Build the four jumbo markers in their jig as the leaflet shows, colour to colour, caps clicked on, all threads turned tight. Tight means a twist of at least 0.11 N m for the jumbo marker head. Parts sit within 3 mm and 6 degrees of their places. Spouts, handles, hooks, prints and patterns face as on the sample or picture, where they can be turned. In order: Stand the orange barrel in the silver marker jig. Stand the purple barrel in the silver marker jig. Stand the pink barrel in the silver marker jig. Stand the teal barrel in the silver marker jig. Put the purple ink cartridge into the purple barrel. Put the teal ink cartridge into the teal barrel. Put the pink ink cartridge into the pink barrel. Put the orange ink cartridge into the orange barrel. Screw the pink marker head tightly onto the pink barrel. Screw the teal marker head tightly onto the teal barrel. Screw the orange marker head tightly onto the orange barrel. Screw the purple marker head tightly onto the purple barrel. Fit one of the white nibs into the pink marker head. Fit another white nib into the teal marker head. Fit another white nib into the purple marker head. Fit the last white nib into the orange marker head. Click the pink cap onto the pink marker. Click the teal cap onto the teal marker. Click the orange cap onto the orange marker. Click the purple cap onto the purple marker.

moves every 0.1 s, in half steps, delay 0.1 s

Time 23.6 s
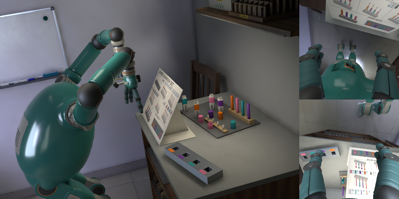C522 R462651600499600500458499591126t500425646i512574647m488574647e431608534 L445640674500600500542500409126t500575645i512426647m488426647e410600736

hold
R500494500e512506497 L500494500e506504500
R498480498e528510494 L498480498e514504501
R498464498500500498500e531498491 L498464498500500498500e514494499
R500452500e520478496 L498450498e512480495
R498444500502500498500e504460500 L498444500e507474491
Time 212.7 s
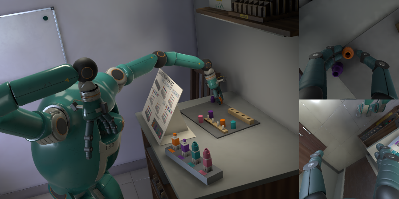C522 R446628478500600501537499593126t500425646i512574647m488574647e375581456 L574705712526596494474501403033t500526646i512475647m488476647e493626690

hold
Lt500495500i500505500m500504500
hold
Lt500495500i500505500m500504500
Lt500499500i500501500m500500501
Lt500492497i500506498m500506498
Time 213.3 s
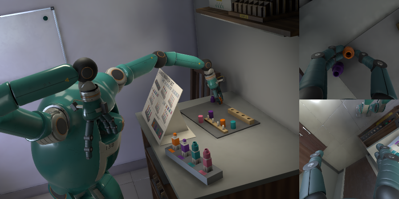C522 R446628478500600501537499593126t500425646i512574647m488574647e375581456 L574705712526596494474501403025t500521646i512480647m488478646e493626690

Lt500483493i500513495m500513496
L499494496t500478490i500517493m500517494
L498478491500498500500t500486495i500512496m500510497
L498466473500496500500t500490496i500510497m500508497
L494464445498494500500t500490497m500508498
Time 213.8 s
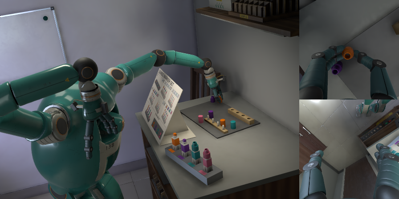C522 R446628478500600501537499593126t500425646i512574647m488574647e375581456 L574703711526596494475501403019t500517644i512482646m488481646e492624690

L489466422498492500500t500490497i500509498m500507498
L486468407500492500500t500491497
L486472398500492500500i500508498
L487476395500490500500t500492497i500507498m500505499
L486480397500490500500t500494498i500506498m500504499
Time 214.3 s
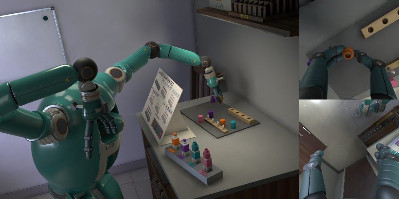C522 R446628478500600501537499593126t500425646i512574647m488574647e375581456 L571694688527596496482501402020t500518645i512482646m488481646e486613694

L484480396498490500500t500495498i500505498
L485480394498490502500m500503499
L484480396500490502500t500496498
L486480397500490502500t500495498
L486480397500490500500t500493498m500504499e526498477
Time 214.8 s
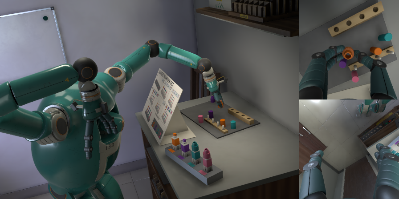C522 R446628478500600501537499593126t500425646i512574647m488574647e375581456 L567689660528596499492502400021t500519645i512482646m488481646e487611693

L486480397500492500500t500491497i500507498m500505498e533500472
L484478396500492502500m500506498e536502469
L482480398500490502500t500491497e541504464
L482480398500490500500
L475482400500490500500
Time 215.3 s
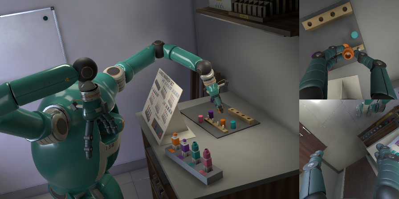C522 R446628478500600501537499593126t500425646i512574647m488574647e375581456 L563683633528596502500502400020t500518645i512482646m488481646e496611685

L468476403500490500500
L457478407500490500500t500493498m500505499
L445480414500492500500
L433478422500492500500e526492459
L425480432500490502500i500506499e521486462
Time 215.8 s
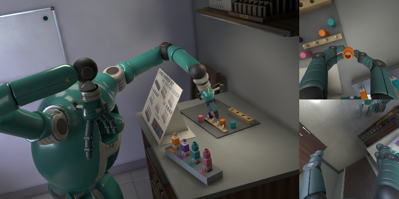C522 R446628478500600501537499593126t500425646i512574647m488574647e375582456 L552678608528596504509502400020t500518645i512482646m488481646e505612673

L416482443500490502500t500494498i500505499m500504499
L408482451500490500500m500503499
L405484458502490500500t500495498
L403484464502490502500i500504498
L401488468500490502500t500496499i500504499m500502500
